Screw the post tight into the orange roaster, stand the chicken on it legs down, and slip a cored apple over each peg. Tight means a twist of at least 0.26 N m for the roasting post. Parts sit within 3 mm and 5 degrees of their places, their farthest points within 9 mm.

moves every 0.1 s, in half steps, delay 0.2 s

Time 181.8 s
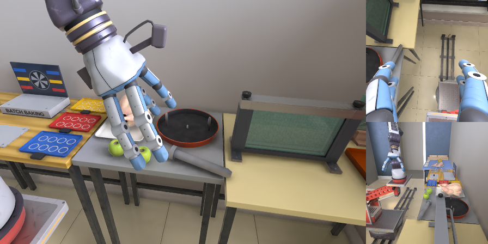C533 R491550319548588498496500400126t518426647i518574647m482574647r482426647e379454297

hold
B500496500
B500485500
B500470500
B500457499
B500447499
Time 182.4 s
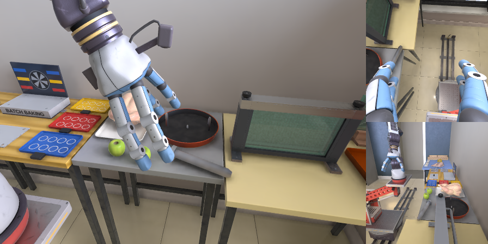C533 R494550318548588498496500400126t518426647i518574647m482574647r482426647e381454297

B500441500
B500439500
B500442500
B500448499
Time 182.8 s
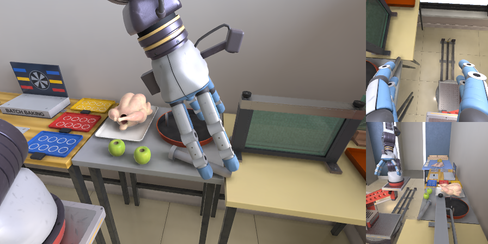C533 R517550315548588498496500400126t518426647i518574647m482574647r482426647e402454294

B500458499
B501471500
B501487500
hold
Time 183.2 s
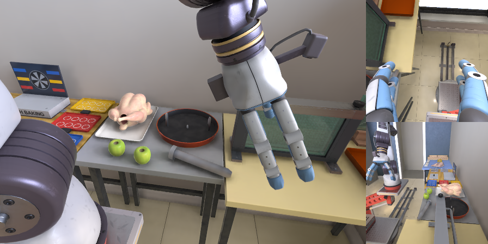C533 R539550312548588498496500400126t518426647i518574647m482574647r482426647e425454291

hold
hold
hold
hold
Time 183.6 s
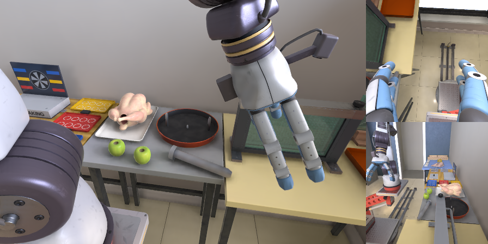C533 R540550312548588498496500400126t518426647i518574647m482574647r482426647e428454291

R495516515504500506500t500502500i500498500m500498500r500502500
R491534535507502514500t500506500i500494500m500494500r500506500
R489552554508504521500t500509500i500491500m500491500r500509500
R486564566510506526500t500510500i500490500m500490500r500510500
R484572571511506529500t500509500i500490500m500490500r500510500
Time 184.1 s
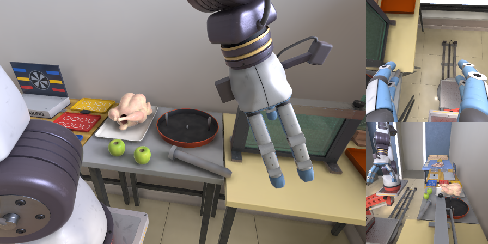C533 R539552314545589499496501400126t518428647i518572647m482572647r482428647e431453291

R483574573511508529500t500507500i500490500m500490500r500510500
R484574576509510530500t500506500i500490500m500490500r500510500
R484574576507510529500t500505500i500489500m500489500r500511500
R483572573507510529500t500506500i500489500m500489500r500511500
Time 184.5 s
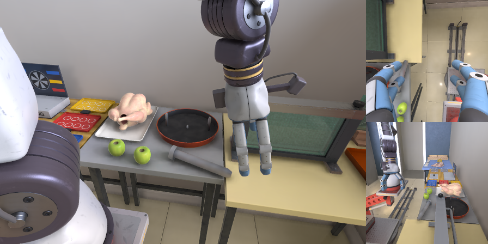C533 R535568330525597505489508401101t518441647i518558647m482558647r482442647e450452297

R483572573505512528500t500507500i500496500m500496500r500504500
R484574576503512528500t500508500i500496500m500496500r500504500
R482576575502514525500t500508500i500497500m500497500r500503500
R483574573502514525500t500505500i500486499m500486499r500514499
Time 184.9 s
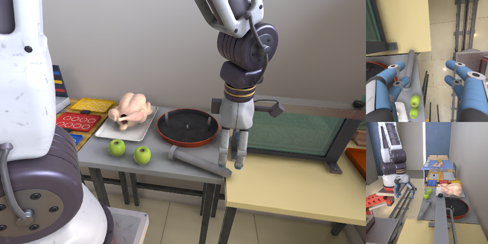C533 R532584347504600508479509403081t518449647i518546647m482546647r482454647e471455309

R485572574503516523500t500497500i500499500m500499500r500501500
R485570572502516521500t500499500i500501500m500501500r500499500
R483566567500514520500t500504500i500498500m500498500r500502500
R486552551500512515500t500504500i500502500m500502500r500498500
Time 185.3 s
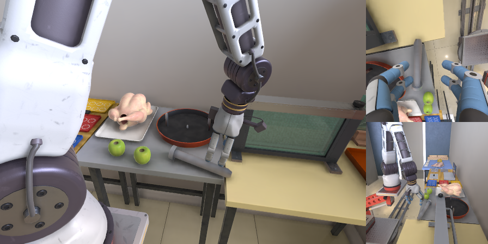C533 R528601363487599509468505405067t518455647i518538647m482538647r482462647e489464324

R491536535500508509500
R496518518
R499506506502502501500
hold
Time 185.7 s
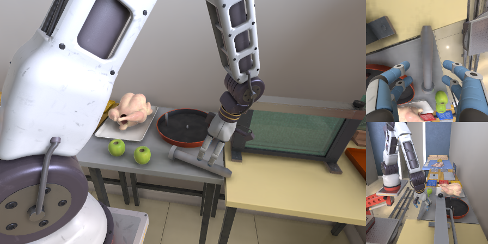C533 R525612374477597510459500409068t518457647i518541647m482541647r482459647e498472336

hold
R494518495t500501500i500498500m500498500r500502500
R489536491500498500500t500505500i500495500m500495500r500505500
R487542494t500508500i500492500m500492500r500508500
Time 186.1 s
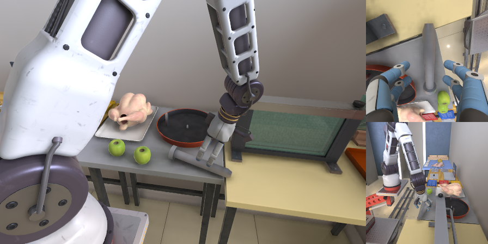C533 R524613375476597511459501409069t518457647i518543647m482543647r482457647e499473336

R489538500t500510500i500490500m500490500r500510500
R490536502t500504499i500495499m500495499r500505499
R492530503t500516496i500478494m500478494r500522494
R497518503t500503500i500498500m500498500r500502500
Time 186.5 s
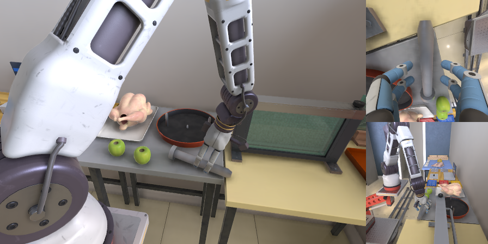C533 R522621374476597511459501409054t518465647i518535647m482535647r482465647e502477339

Rt500503500i500496500m500496500r500504500
Rt500496501i500506502m500506502r500494502
Ri500503501m500503501r500497501
Rt500501501i500500501m500500501r500500501
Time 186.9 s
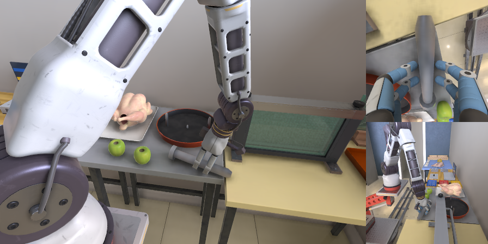C533 R521625375476597511459501409037t518473646i518526646m482526646r482474646e504479342

Rt500505501i500495501m500495501r500505501
Rt500509500i500491500m500491500r500509500
Rt500510500i500489500m500489500r500511500
Rt500506500i500494500m500494500r500506500
Rt500501499i500498499m500498499r500502499
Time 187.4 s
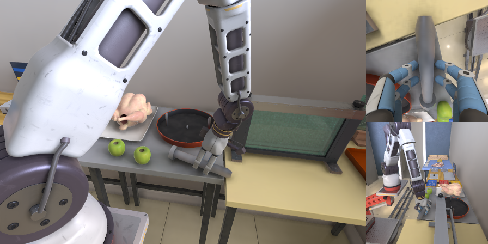C533 R521625375476597511459501409031t518477647i518524647m482524647r482476647e504479342

Rt500514494i500479491m500479491r500520491
Rt500527486i500462479m500462479r500537479
Rt500535480i500453469m500453469r500546469
Rm500454470
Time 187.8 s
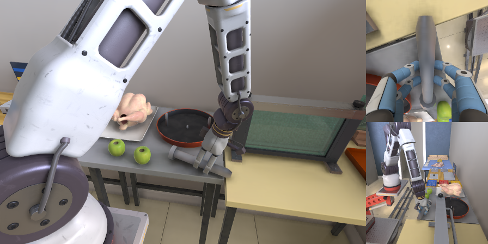C533 R521625375476597511459501409024t518480646i518520646m482520646r482481646e504479342

Rt500533482r500545471
hold
hold
R500472500
R500442500
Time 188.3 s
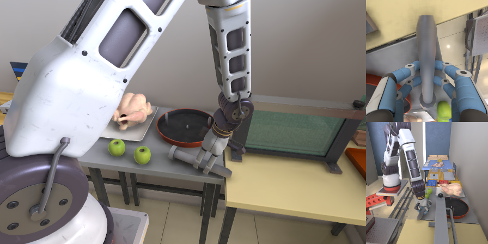C533 R521625375476596511459501409022t519482646i518520646m482519646r482482645e504479342

R498412504502498496500
R498400510504496491500
R495410517510492483500
R491438525516488474500
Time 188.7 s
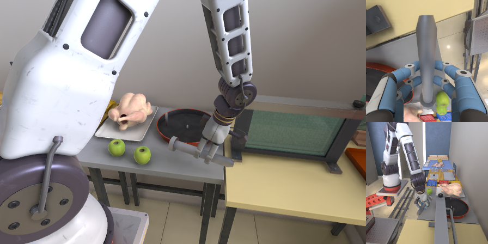C533 R521611375478597512460502408022t519482646i518520646m482519646r482482645e497473337

R491462531517484471500
R490476533516484470500
R492484534516484470500
R491484531515482467500
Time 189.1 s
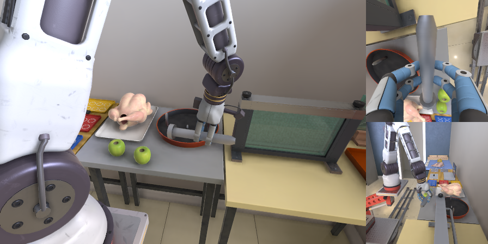C533 R520599381496598521471519406022t519482646i518520646m482519646r482482645e483463329

R491484531513482466500
R490484533513484466500
R492484534512484468500
R491484535512482468500
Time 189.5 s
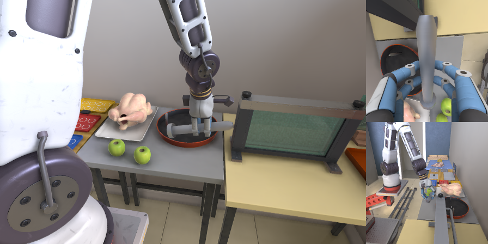C533 R519596388514594530487531406022t519482646i518520646m482519646r482482645e475460327

R491482535511482465500
R489482535509484465500
R491482535506484466500
R491484535505484465500
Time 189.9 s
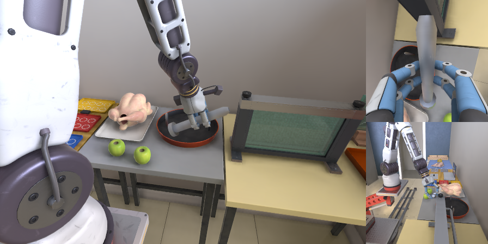C533 R518592396534584541511540409022t519482646i518520646m482519646r482482645e470459329

R491484535505484463500
R491484535505486463500
R491486535503488464500
R493486536503488464500
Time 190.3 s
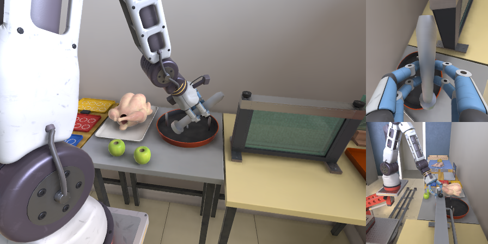C533 R516588404550571549532537413022t519482646i518520646m482519646r482482645e466460333

R493484536503488464500
R491484535502488461500
R491486535500490461500
R493486536502492461500
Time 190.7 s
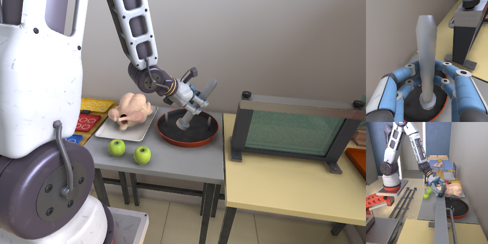C533 R515585412563555555548527417022t519482646i518520646m482519646r482482645e464463341

R493486536502494461500
R491486535501496463500
R492488532500498465500
R496490524500498470500
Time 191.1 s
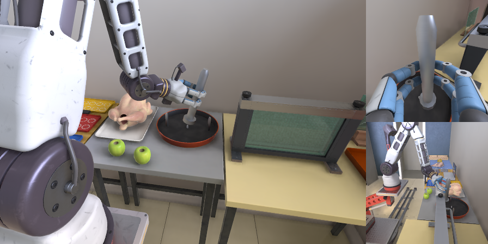C533 R514582419572538558558514420022t519482646i518520646m482519646r482482645e462468352

R497494516500498480500t500532482i500454469m500454469r500544472
R498496510500500489500
hold
hold
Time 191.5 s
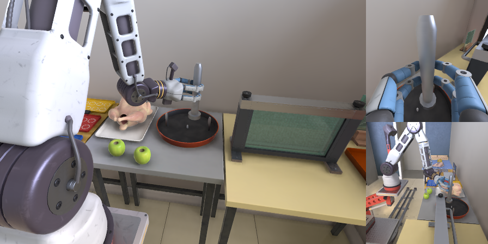C533 R513579425578522559561500420022t519482645i518520646m482519646r482482645e460474361

hold
hold
R491512509
R481526522
R474538534499500502500
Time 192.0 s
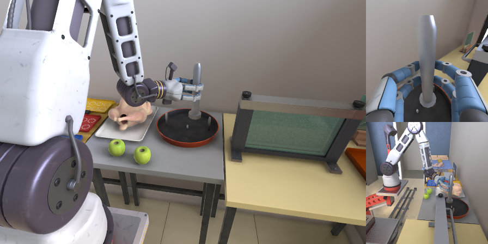C533 R513579425578521559560500420022t519482645i518520646m482519646r482482645e459475362

R471544535
R477546527
R487540514
R496530505
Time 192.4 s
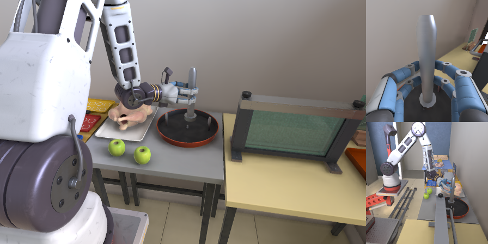C533 R508586431578522559560500420022t519482645i518520646m482519646r482482645e456481370

R499520502
R500510500497500501500
hold
hold
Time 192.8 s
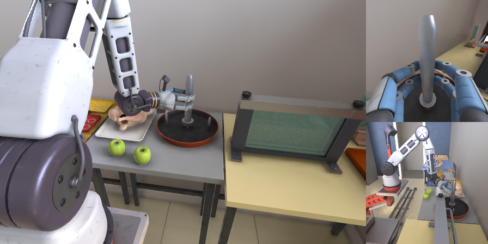C533 R506594433578522559560500420022t519482645i518520646m482519646r482482645e456488376

hold
R500502500
R500506500
R501508498
R501508498
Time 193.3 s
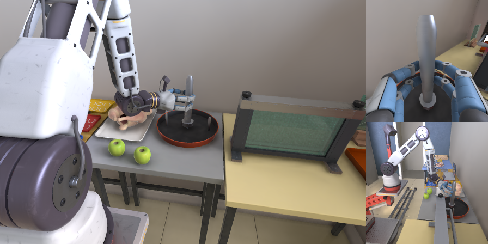C533 R506594433578523558560499420022t519482645i518520646m482519646r482482645e456488376

R500510500
R500510500
R500510500
R500510500
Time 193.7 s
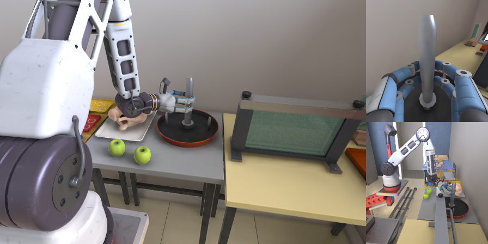C533 R506596433578523559560499420022t519482645i518520646m482519646r482482645e456489377

R500510500
R500510500
R500510500
R500500500
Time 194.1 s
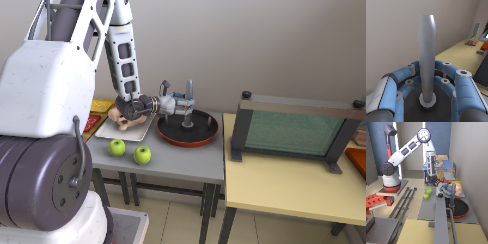C533 R506598433578523559560499420022t519482645i518519646m482519646r482482645e456491379

hold
R500500500
hold
hold
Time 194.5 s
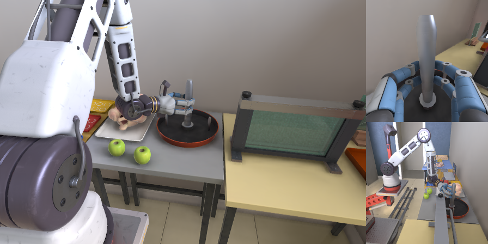C533 R506598433578523559560499420022t519482645i518520646m482519646r482482645e456491379

hold
Rt500519492i500471487m500471487r500527488
Rt500502499i500497499m500497499r500503499
Rt500499500i500500501m500500501r500500501
Ri500501500m500501500r500500499
Rt500500499r500500499
Rt500500499i500500499m500500499r500500499
Rt500496500i500503499m500503499r500497500
Rt500492501i500507500m500508500r500492501
Rt500492501r500492501
Rt500496501m500504501
Rr500498500
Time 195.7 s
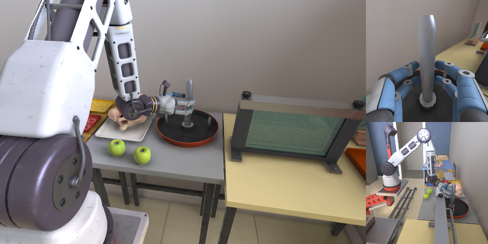C533 R506598433578523558560499420034t519475646i518525646m482525646r482476646e456491379

hold
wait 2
R494476495t500497500i500503500m500503500r500497500
R487446490
R482418486498498499500
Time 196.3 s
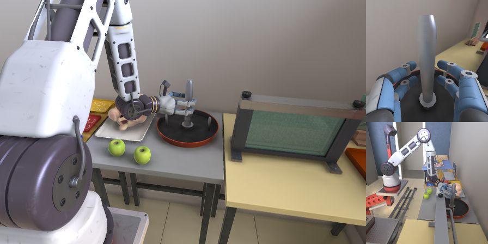C533 R506598433578523558560499420042t519471647i518529646m482529647r482471646e456491379

R482404486493496497500
R482396486479488493500
R487404490464476488500
R494422495451466483500
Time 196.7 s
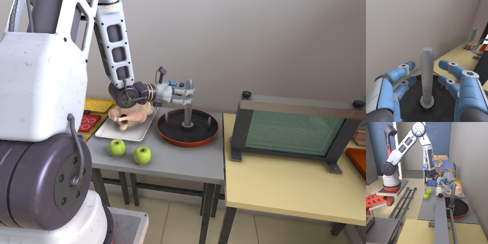C533 R503583431577523559561497421047t519468647i518532646m482532647r482469646e453478366

R500444500445458476500
R503460503441452470500
R506468505441448465500
R506472507444446464500
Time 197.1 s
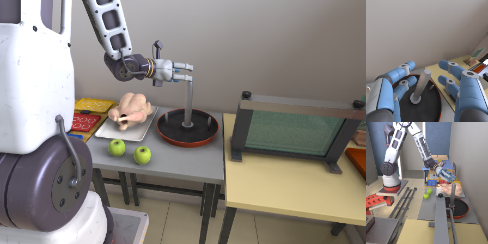C533 R501566430566535566575465443047t519468647i518532646m482532647r482468646e454462342

R506478507445444462500
R506484507448440459500
R506486505451438458500
R505490504452438459500
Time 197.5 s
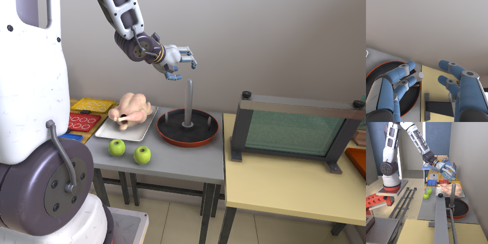C533 R502560431550550571573432496048t519468647i518532646m482532647r482468646e456457328

R504492506455438458500
R504496506457434459500
R504496506458436462500
R505496502469452471500
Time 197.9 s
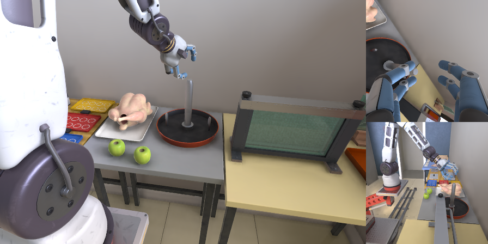C533 R502558432535562570539422550048t519468647i518532646m482532647r482468646e457455323

R503496503482470481500
R501498503490476489500
R501500503490478489500
R501498503490478489500
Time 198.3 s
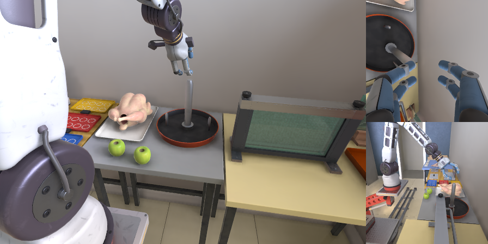C533 R503558433525572565499433574048t519468647i518532646m482532647r482468646e459455322

R501498503490478489500
R503498503485466485500
R504496506475446473500
R503496508469432467500
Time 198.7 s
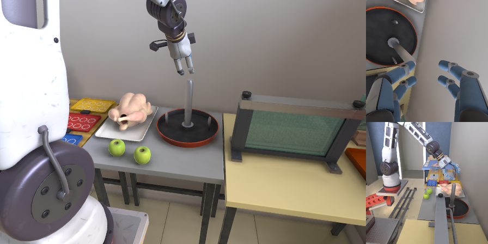C533 R503558433521575563482440578048t519468647i518532646m482532647r482468646e460456323

R503498508467426466500
R503502508468424468500
R503504508469422471500
R503508508468422473500
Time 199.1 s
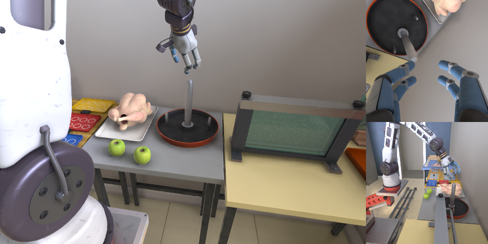C533 R503557434511584553436465569048t519468647i518532646m482532647r482468646e462457327

R505510509469422475500
R505514509469420477500
R503516508470418480500
R501520507468418484500
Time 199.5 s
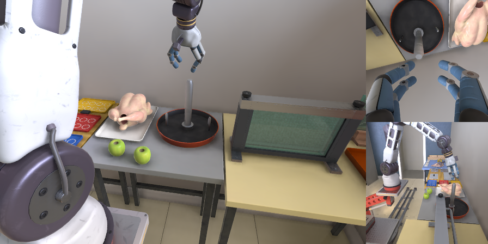C533 R504559435503593536404493526048t519468647i518532646m482532647r482468646e466460335

R503520508468420488500
R503530508471428491500
R501546507476442494500
R500558504484464497500
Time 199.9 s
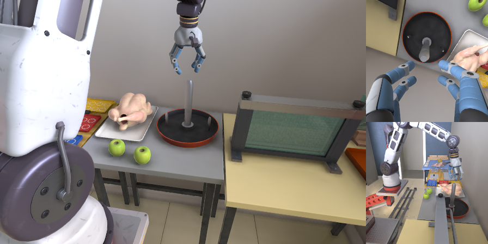C533 R505562436500599516404504473048t519468647i518532646m482532647r482468646e470467347

R501558503492484499500
R500552500
R500548500
R500536500
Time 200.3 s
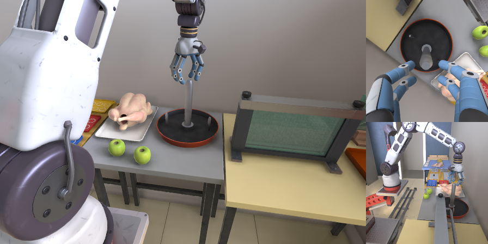C533 R505574437500600500420500440048t519468647i518532646m482532647r482468646e473473356

hold
hold
hold
R500500500
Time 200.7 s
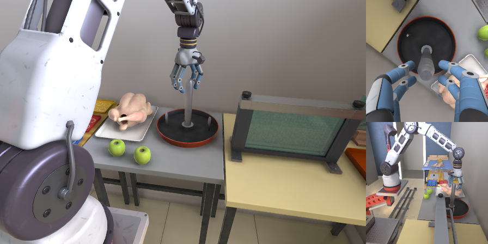C533 R505582437500600500420500440048t519468647i518532646m482532647r482468646e473475359

Rt500502500i500499500m500498500r500501500
Rt500505500i500495500m500494500r500505500
Rt500509500i500492500m500491500r500508500
Rt500510500i500489500m500489500r500511500
Rt500511500i500489500m500489500r500511500
Rt500501500i500496500m500494500r500505500
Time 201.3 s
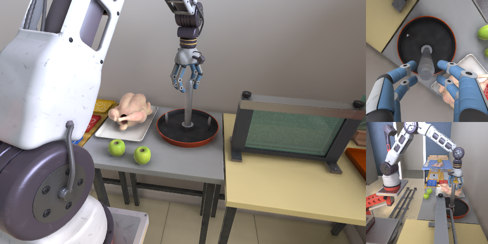C533 R505581437500600500420501440038t519473647i518528646m482527647r482472646e473475359

R500500500500502500500t500499499i500501500m500495499r500505500
Rt500510497i500490497m500490496r500509497
R499502502500504500500t500524490i500471487m500473486r500527487
R501500503500522500500t500535483i500457474m500461475r500539475
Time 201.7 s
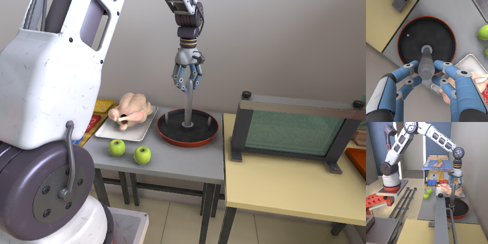C533 R505581437500600500420501440028t519477647i518521647m482517647r482482646e473475359

R505500504500548500500t500536480i500453470m500467476r500534476
R511502505500578500500t500536480i500454470
R514504504500602500500m500470479r500531479
R515506500500614500500t500534481i500455472m500471480r500530480
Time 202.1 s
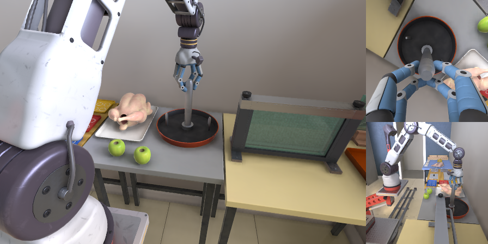C533 R506581437501600500414501450023t519480646i518519646m482504641r482494641e474476359

R517506497500616500500i500456472r500529480
R516508494502614501500
R513510490502614501500t499533482i500456473r500529480
R512512488500616500500
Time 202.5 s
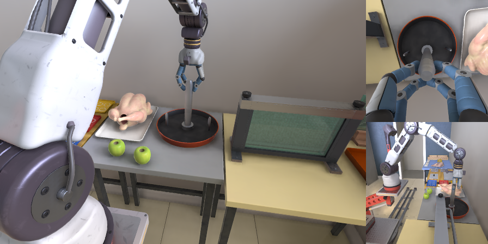C533 R509582438501600500405501531022t519481646i518519646m482504641r482494642e475477360

R509514484500616500500
R505514483500616500500i500455472r500530479
R504514482500616500500
R499514482500616500500t501534481i500454471m500470478
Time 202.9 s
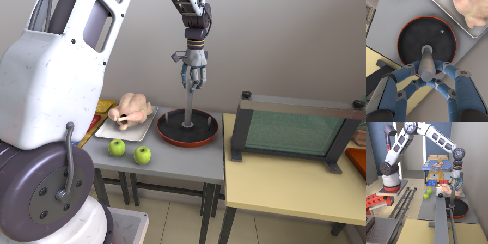C533 R511582436501600500451500587022t518481646i518520646m482504641r482494642e476476358

R497514481500616500500
R493514482498614499500
R489512484498614499500
R486512487498616499500r500531478
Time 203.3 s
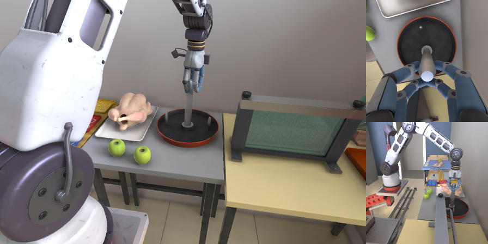C533 R511582432500600501543499590022t518481646i518520646m482504641r482494641e476474356

R485512489498616499500
R484512493497616501500
R483512495497616501500
R483512499497614501500
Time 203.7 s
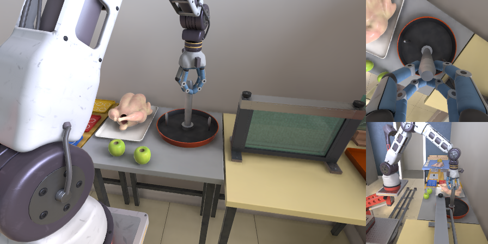C533 R509582430500600502596499528022t519481646i518520646m482504641r482494641e475472354

R484512502497614501500
R484512506497616501500
R485512509497616501500
R489512510499616502500
